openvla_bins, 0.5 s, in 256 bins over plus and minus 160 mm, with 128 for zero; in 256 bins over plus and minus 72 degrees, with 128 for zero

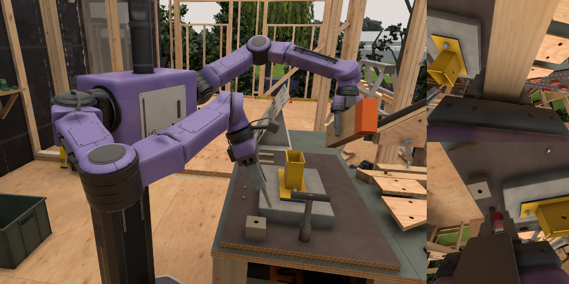R 121 103 745, 40 89 23, 18 -32 93, 22. L 445 -30 964, -9 99 -12, 98 7 -16, 42. Base. Camera 504, 1 -94 -34

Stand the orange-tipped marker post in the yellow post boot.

134 118 186 119 144 82 1 78 75 75 93 126 134 88 128 128 128
